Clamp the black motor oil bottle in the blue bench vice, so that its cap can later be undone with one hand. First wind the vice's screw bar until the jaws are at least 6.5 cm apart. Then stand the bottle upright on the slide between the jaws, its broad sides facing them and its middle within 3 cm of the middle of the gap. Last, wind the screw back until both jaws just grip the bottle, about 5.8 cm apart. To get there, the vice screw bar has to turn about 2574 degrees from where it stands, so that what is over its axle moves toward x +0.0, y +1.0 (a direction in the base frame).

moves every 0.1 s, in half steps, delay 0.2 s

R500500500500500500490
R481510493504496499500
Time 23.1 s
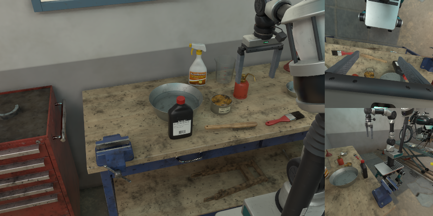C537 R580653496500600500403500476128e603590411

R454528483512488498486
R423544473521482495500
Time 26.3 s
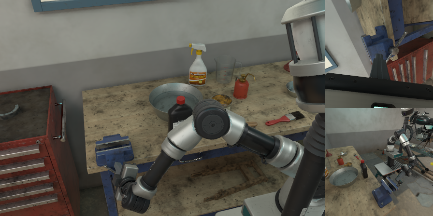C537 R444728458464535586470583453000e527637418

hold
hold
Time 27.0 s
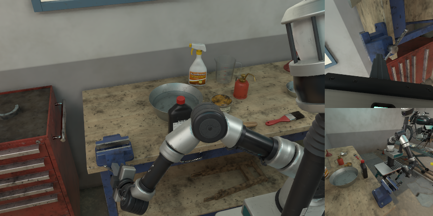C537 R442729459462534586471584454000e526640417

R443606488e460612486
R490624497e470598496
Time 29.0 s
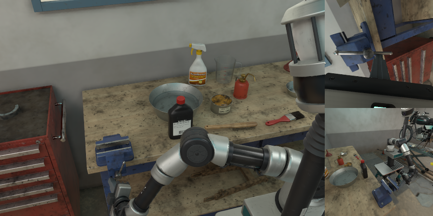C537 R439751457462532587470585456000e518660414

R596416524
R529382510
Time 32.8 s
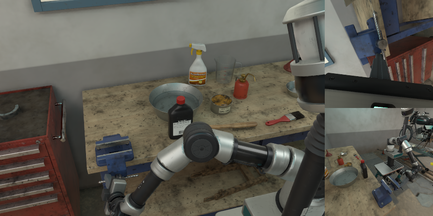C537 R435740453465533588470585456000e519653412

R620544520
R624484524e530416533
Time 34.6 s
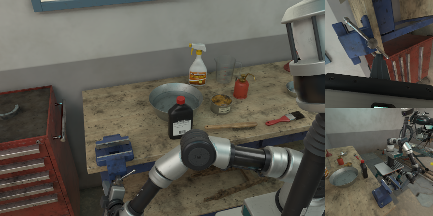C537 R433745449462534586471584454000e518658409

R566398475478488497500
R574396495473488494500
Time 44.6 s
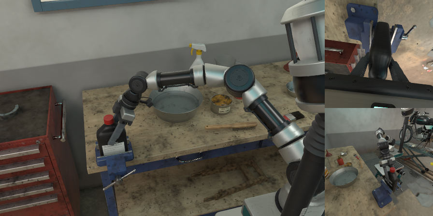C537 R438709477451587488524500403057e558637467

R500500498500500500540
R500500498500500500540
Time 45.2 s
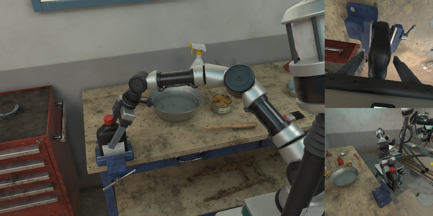C537 R438709477451586488525500403104e558637467

R515486506504502501500
R540460514512506502500
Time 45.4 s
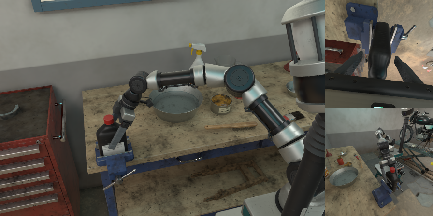C537 R438709477451586488524500403105e558637467

R566432520522512503500
R577418523532516505500
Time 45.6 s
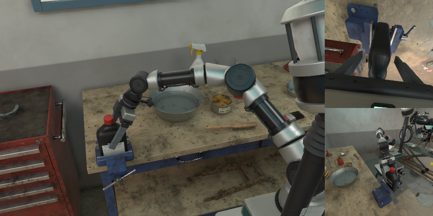C537 R439708477451587489524501403105e558636467

R579424513538520505500
R578436493542522506500
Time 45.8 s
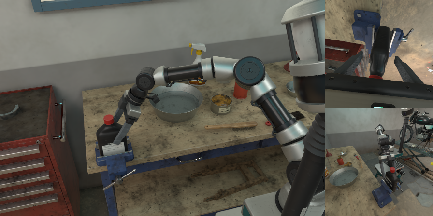C537 R445701479449586497520509402105e564629465

R564462465542522506500
R541496437540522506500
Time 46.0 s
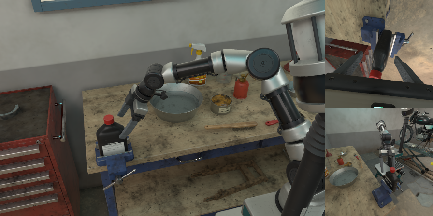C537 R452695480448585511513521403105e572617459

R519524424538520505474
R504538418538520505500e452474384
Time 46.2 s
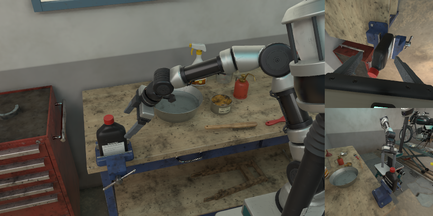C537 R458692477447581525506533406105e576606447

R498544417540520506460e440498412
R491554420540522506472
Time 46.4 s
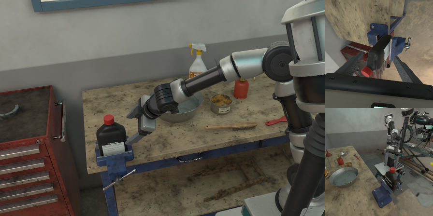C537 R459695470448577538500544410090e574601434

R486564427541522508463
R483572439541522510500
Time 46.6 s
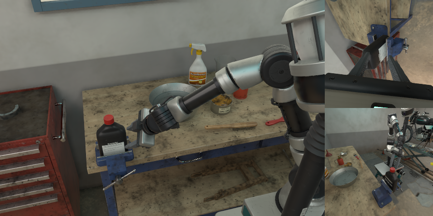C537 R459699463450571549494554416052e570600426

R481582453543522510470
R478588471543522510500
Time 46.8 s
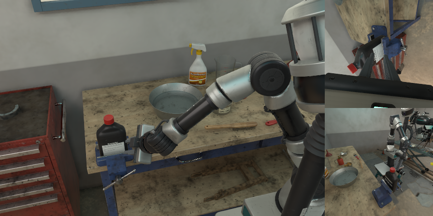C537 R458705456452563561488564424024e562603421

R478596487541520508500
R477596503535518507500
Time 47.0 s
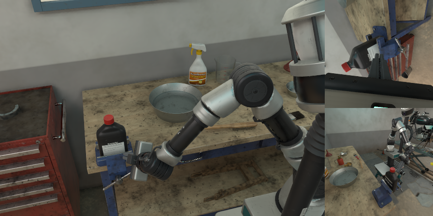C537 R456712453455553572481573434000e551609418

R490594515527514506500
R519584525518508503500
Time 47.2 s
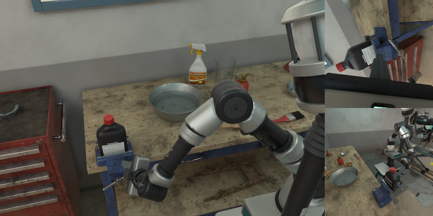C537 R454721452459543580475580445000e539619414

R539584526
R534600519502500500500
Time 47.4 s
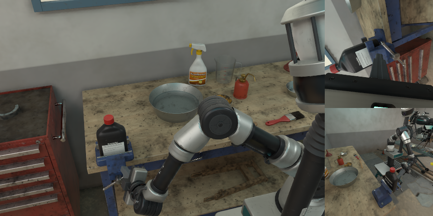C537 R453729453462536585472583452000e530630411

R510624512
R466626499
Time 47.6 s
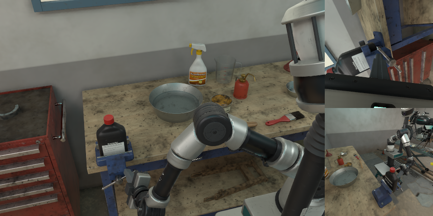C537 R456735455461532586470584455000e527636411

R425596485
R391554474
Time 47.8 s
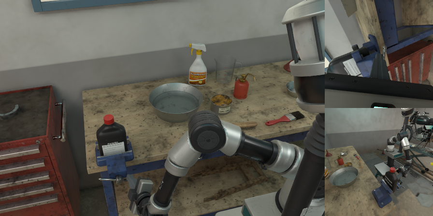C537 R456745456461532587470584456000e523643411

R381504469
R397436473
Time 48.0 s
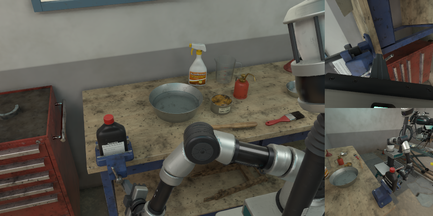C537 R450752455462531587470585456000e520652409

R428398481
R471370494e530404514
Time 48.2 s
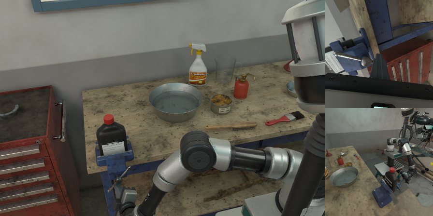C537 R441752453464533587470585456000e518659407

R531374513
R583406526
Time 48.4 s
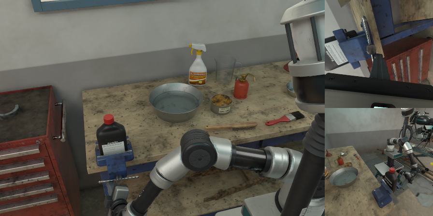C537 R435744451464534587471584455000e518657407

R610442536
R618516537
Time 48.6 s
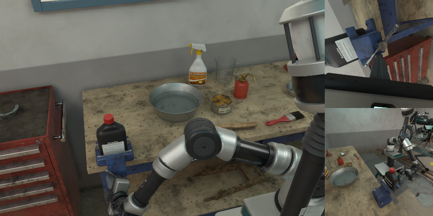C537 R438735451462536585472583453000e521648409

R594574532
R559610523
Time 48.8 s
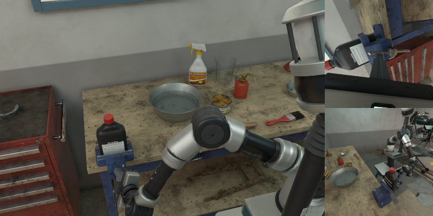C537 R448731454460534585471584453000e526638410

R517626511
R457616492
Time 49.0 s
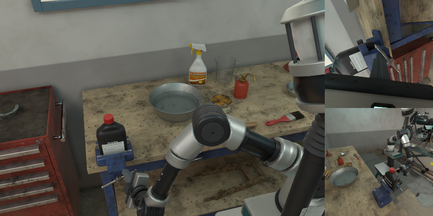C537 R454736456459533585470584454000e526637412

R412582477
R385540469
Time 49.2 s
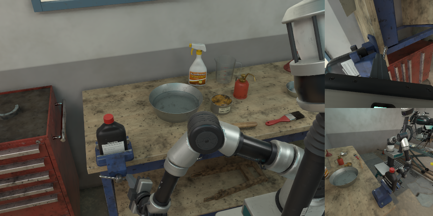C537 R455746457461531586470584456000e523644412

R384486467
R410420477e504484499
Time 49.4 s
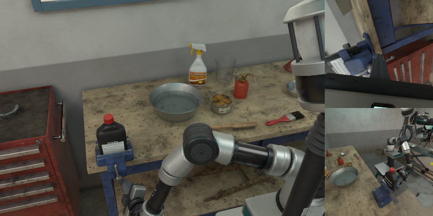C537 R448753456462532587470585456000e519654410

R443386486
R494368501
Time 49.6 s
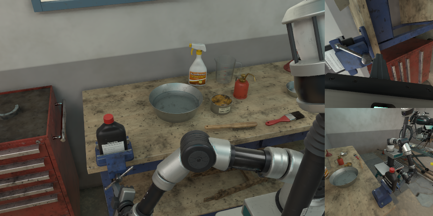C537 R440751454464533587470585456000e518659408

R548384517
R579412526
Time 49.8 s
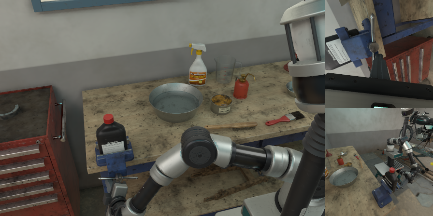C537 R435742452463534586471584454000e519655408

R591446529
R579496524
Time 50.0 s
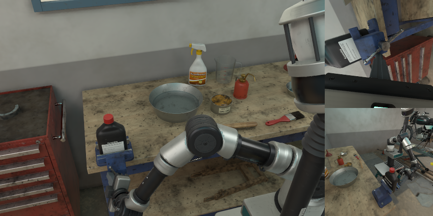C537 R439733453462535586471584453000e522646410

R558512519
R537510511
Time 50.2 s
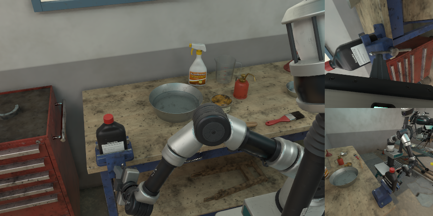C537 R447729456461534585471584453000e526637412

hold
hold
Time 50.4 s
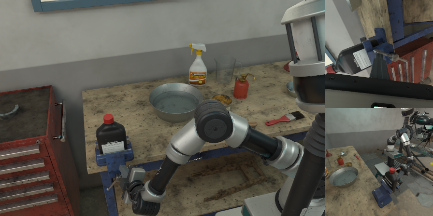C537 R451730457461534585471584454000e528634412

hold
hold
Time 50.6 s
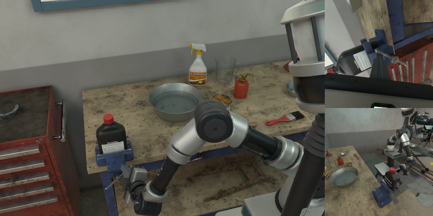C537 R452730457461533586471584454000e528634412

R498494486
R493482467500502498540
R497460439
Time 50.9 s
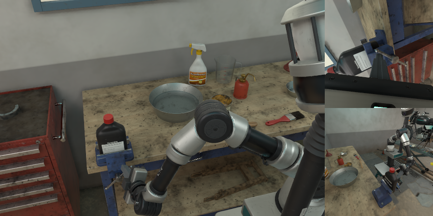C537 R452730457461533586471584454000e528634412

R505438426500500500540
R515420425498500500540
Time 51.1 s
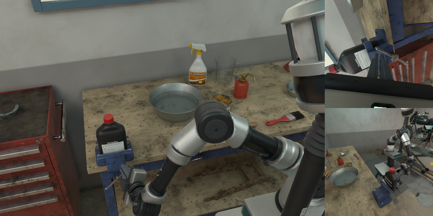C537 R452728454462533586471584454017e528634411

R519412428498500500540
R517416440500502500540
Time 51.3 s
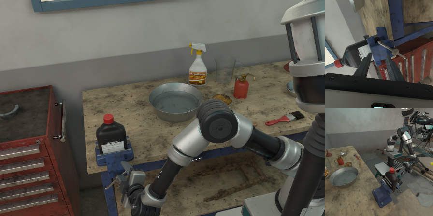C537 R452722447462533586471584454057e529631408

R513430451500502500540
R508456471500502498522
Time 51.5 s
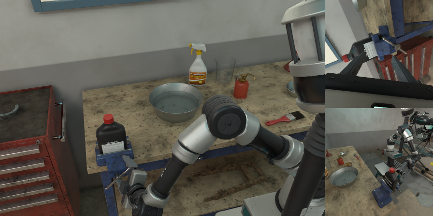C537 R454714441461534586471584454097e533626406

R502478486
hold
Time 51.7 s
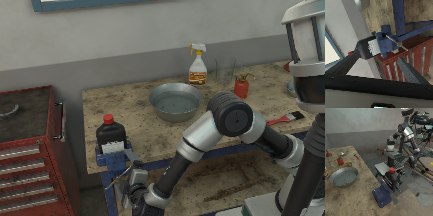C537 R455709437462534586471584454128e536622404

hold
hold
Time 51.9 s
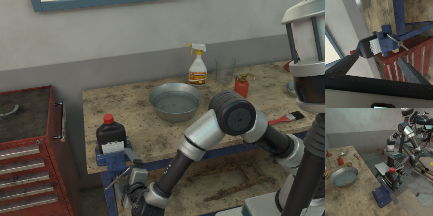C537 R455707436462534586471584454128e537620403

hold
hold
R500502502
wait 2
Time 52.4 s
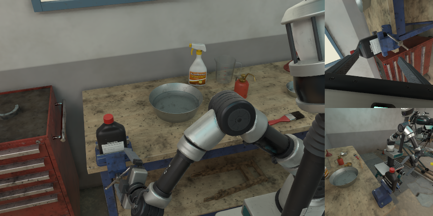C537 R455707436462534586471584454128e537620403

hold
hold
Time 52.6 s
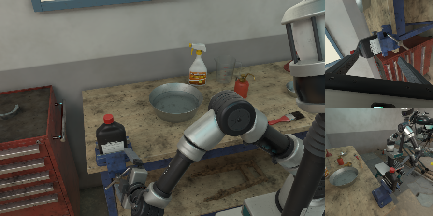C537 R455707436462534586471584454128e537621403

hold
hold
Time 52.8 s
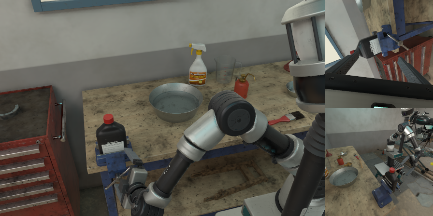C537 R455707436462534586471584454128e537621403

hold
hold
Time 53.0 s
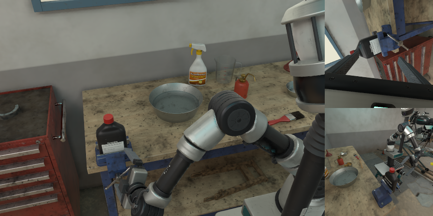C537 R455707436462534586471584454128e537621403

hold
hold
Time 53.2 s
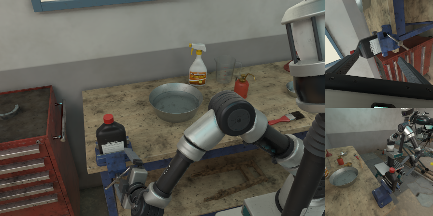C537 R455707436462534586471584454128e537621403

done
